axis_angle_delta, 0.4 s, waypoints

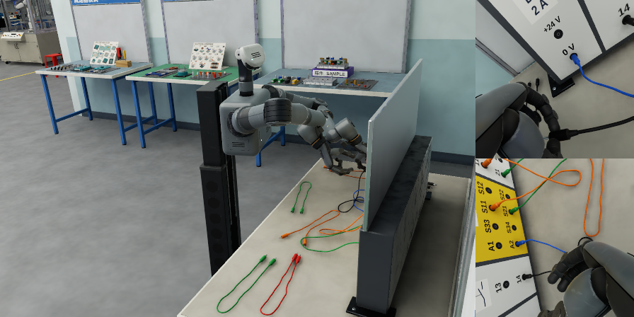R 518 -139 192, 96 19 -21, -9 -51 -86, 37, tips 17 20 124, 26 73 124, 6 73 125, -13 40 67. L 584 54 76, 1 1 -100, -100 5 -1, 0, tips 16 -33 107, 25 -55 109, 6 -44 66, -13 -41 58. Base. Camera 613 -1817 921, -30 87 -39, 95 30 -6

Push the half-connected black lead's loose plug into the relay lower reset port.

right position: -2.0 7.3 -1.0; rotation: 0.47 -0.03 0.88 6.1; gripper: 3.6; thumb: 0.0 0.0 0.0; index: 0.0 0.0 0.0; middle: 0.0 0.0 0.0; ring: 0.0 0.0 0.0
left position: -1.2 -0.5 4.7; rotation: -0.07 -0.06 -1.00 31.1; thumb: 0.2 -0.8 -0.3; index: -0.1 0.9 -0.5; middle: 0.0 -0.1 -0.3; ring: 0.0 -0.1 -0.2
base: 0.0 0.0 0.0
